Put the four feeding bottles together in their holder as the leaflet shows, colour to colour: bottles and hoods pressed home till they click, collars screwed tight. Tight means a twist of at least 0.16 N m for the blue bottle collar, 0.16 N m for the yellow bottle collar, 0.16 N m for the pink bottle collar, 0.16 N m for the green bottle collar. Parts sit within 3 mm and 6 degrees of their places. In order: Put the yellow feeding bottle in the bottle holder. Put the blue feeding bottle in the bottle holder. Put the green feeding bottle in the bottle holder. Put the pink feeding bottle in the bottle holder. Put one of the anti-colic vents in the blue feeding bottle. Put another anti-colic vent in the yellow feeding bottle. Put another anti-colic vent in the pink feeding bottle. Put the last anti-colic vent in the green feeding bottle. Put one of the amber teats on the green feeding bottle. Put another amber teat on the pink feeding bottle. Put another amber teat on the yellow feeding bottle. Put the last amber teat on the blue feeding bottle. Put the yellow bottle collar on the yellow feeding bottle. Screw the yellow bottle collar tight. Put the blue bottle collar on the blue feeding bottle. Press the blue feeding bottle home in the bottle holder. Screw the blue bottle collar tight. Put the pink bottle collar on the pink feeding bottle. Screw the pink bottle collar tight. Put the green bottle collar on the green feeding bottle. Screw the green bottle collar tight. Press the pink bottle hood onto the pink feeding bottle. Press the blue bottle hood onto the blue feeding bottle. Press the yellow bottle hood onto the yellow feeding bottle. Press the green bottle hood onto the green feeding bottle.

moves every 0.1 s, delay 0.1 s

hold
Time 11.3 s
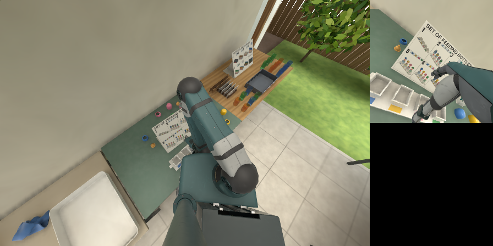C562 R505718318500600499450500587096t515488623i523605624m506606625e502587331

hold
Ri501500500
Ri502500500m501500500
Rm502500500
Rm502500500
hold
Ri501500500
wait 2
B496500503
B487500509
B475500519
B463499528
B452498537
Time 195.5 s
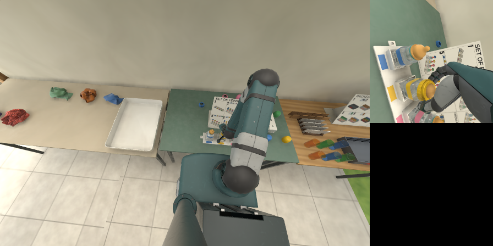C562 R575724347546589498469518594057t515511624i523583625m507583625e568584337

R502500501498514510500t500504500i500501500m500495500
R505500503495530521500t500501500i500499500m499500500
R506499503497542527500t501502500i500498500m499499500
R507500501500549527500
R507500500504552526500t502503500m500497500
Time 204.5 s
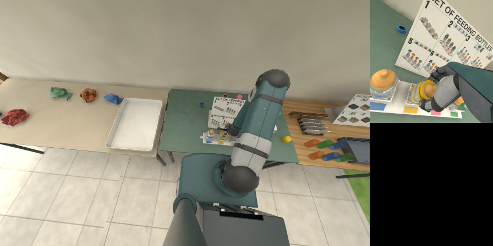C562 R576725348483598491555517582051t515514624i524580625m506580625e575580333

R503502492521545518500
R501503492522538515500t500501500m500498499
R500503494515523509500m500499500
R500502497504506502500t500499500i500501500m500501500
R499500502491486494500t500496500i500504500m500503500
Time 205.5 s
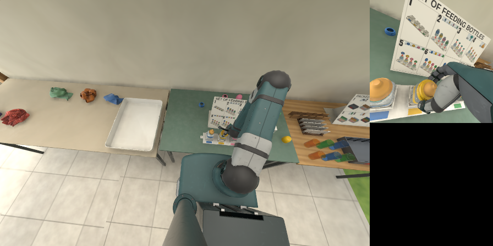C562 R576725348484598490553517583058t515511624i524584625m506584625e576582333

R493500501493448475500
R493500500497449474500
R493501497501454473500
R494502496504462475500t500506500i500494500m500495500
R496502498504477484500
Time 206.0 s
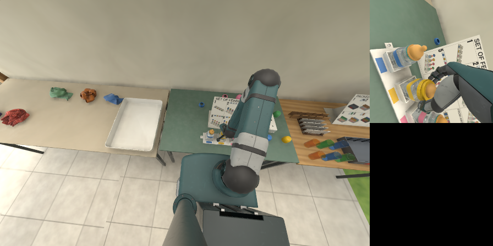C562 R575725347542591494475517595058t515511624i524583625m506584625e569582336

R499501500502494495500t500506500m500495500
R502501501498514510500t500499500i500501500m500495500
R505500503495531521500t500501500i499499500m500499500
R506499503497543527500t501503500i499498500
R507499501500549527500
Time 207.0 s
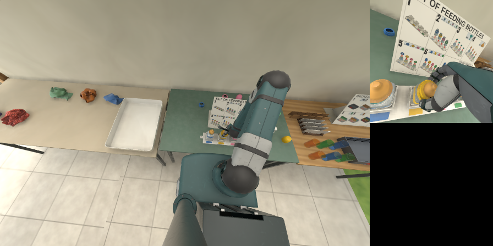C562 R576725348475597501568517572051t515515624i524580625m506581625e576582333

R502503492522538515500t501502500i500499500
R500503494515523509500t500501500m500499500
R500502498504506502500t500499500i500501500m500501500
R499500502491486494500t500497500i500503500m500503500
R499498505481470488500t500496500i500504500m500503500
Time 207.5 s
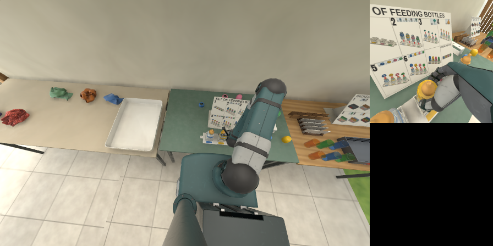C562 R576726347466588534589518542053t515514624i524581625m507582625e580591335

R498497507479458483500
R496497507481451481500i500501500
R495498505484448479500
R494499503488447477500t500499500
R494499501493448475500m500499500
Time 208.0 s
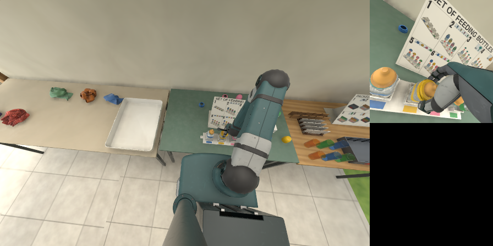C562 R576725347495598484537517591059t515510624i524584625m507585625e575581334

R493500500498449474500
R493502498501454473500
R494502496504462475500
R496501497504477484500
R498500499502492494500
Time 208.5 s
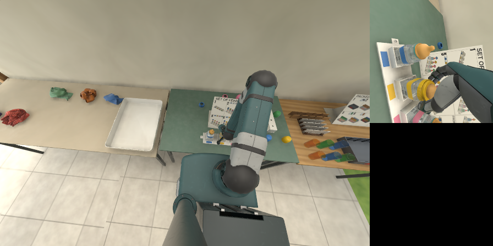C562 R575725347548587501466518592059t515510624i524584625m507584625e568585338

R500500500
hold
Rt500506500i500495500m500495500
R500501500
R500501501499502502500i500495500m500495500
R502500502497515511500t500499500i500500501m500499500
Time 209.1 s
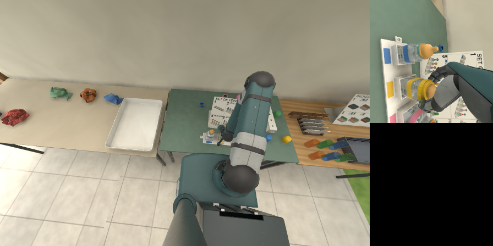C562 R575725347550586503464518592052t515514624i524581625m506580625e568587338

R505500503495531521500t501503500i500499500m500499500
R507499502497542526500
R507499502500549527500
R506500500505552526500i500498500m500498500
R506500498509553524500
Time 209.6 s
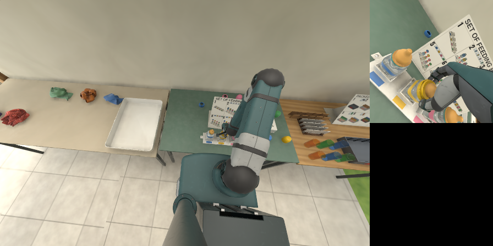C562 R576725348511598481514517598051t515514624i524581625m507580626e572581335

R505501495513552522500m500497499
R504502493517551520500
R503503492521546518500
R501503492522538515500t501502500m500498500
R500503494515523509500t500501500i499500500m500499500
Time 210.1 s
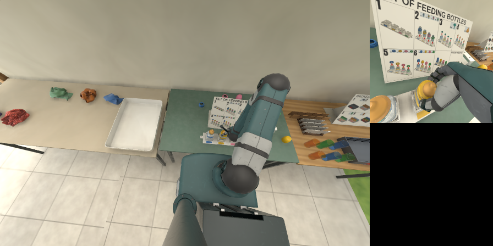C562 R576725347468593519582517555051t515514624i524580626m507581625e579586334

R500502498504506502500t499499500i500501500m500501500
R499500502491486494500t499496500i500503500m500503500
R498498505481469488500t499496500i500504500m500503500
R498497507479458483500
R497497506481451481500
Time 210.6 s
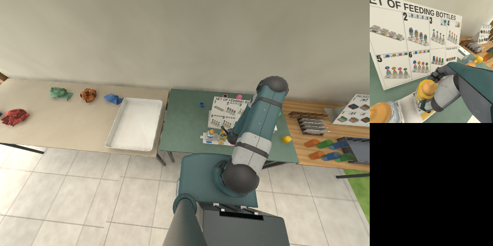C562 R576726347468593518581517556057t515511624i524583626m507584625e579587334

R495498505484448479500t500499500
R494499503488447478500
R493500501494448476500
R492501500498449474500
R493501498502454473500t501500500
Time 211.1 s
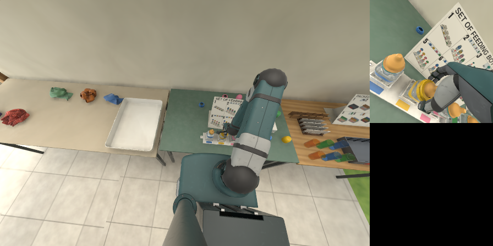C562 R576725347513597481512517598059t514510624i524584626m507584625e572581335

R494501497504462475500t501505500i500495500m500495500
R496502497503477484500
R499502499501494495500t500505500i500495500m500495500
R503501502498514510500t500504500i500500499m500495500
R505499503496531521500t500502500i500499500m500499500
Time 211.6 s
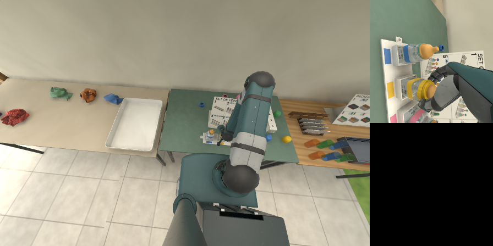C562 R575726347550587502465518592052t515514624i524580626m507580625e568587338

R507499503497543527500t501503500
R507499502500549527500i499498500
R506500500504551526500t502503500i499497500m499498500
R506500498508552523500
R505501495513553522500
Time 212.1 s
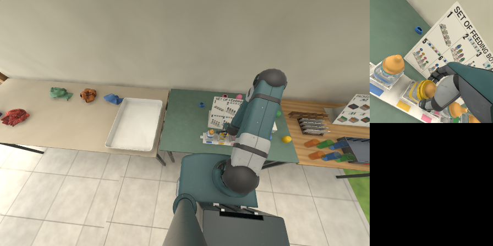C562 R575726348499598482530517594051t514514624i524580625m507580625e573581334

R504502493518552520500
R503502492521546518500
R501503492522538515500t501502500i500499500m500498500
R500503495515522509500t500501500m500499500
R500502498504505502500t499499500i500501500m500501500
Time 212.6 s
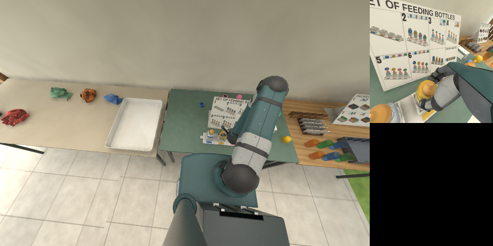C562 R576726347466589531588518545051t515514624i524580626m506581625e580590334

R499500502491486494500t499496500i500503500m500503500
R499498505482470488500i500504500m500503500
R498497507479458483500t500497500
R496497506480451481500i500501500
R495498505484448479500
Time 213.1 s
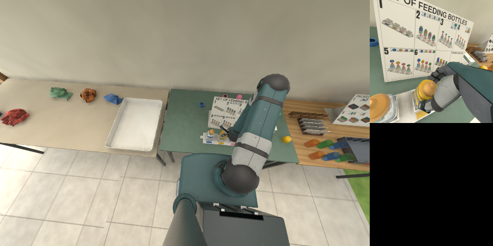C562 R576726347473596506572517567058t515511624i524584626m506584625e578584334

R494499503489448478500
R494500501494448476500
R493501499497449474500
R493501498501454473500
R494501497505461475500
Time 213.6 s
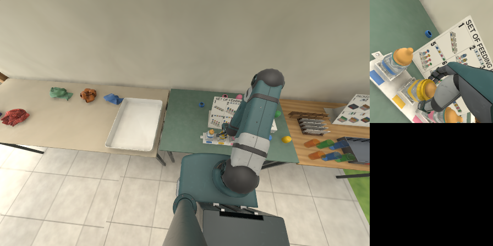C562 R576726347525595485495517598059t515510625i524584626m506584625e570582336

R496501497504477484500
hold
R500500500500499499500
hold
hold
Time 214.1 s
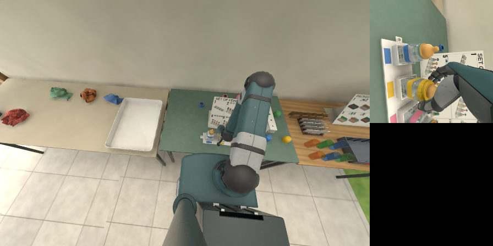C562 R575725347550586503464518591059t515510625i524584626m506584625e568587338

R500501500500500500500t500505500i500496500m500495500
R500501501500502502500
R503500502498515511500i500495500m500495500
R505499503495531521500t500499500i500495500m500495500
R506499503497542527500t501501500i500499500m500499500
R506499501500549527500t501503500
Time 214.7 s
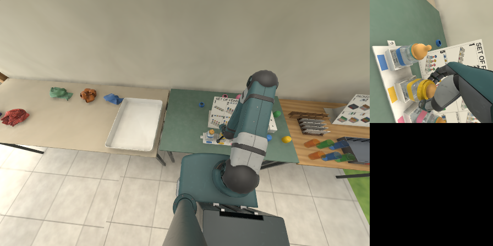C562 R575726348536593490482517597052t514513625i524580626m506579626e569583337

R507500499504552526500t501504500
R507500498508553524500m500498500
R505501495513553522500
R504501494518551520500
R503502493521546518500
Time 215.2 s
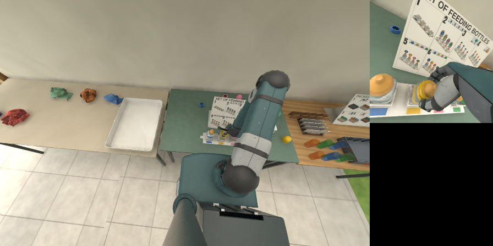C562 R576726348478597495561518577052t514514625i524580626m506581626e576582334

R502503492522538515500t501501500
R500503494515522509500m500499500
R500502498505506502500t500499500i500501500m500501500
R499500502491486494500t499496500i500503500m500503500
R499498505481470488500i500504500m500503500
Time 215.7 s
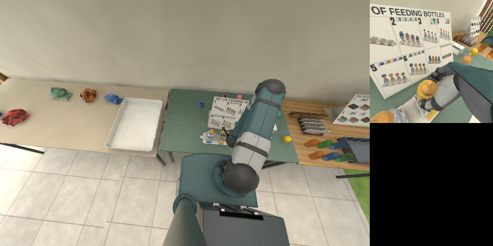C562 R576726347466587537590518540052t515514625i524581626m506582626e580592335

R498497507478458483500
R496497507480451481500i500501500
R495498505485448479500t501499500
R494499503489447477500
R494500501493448476500m500499500
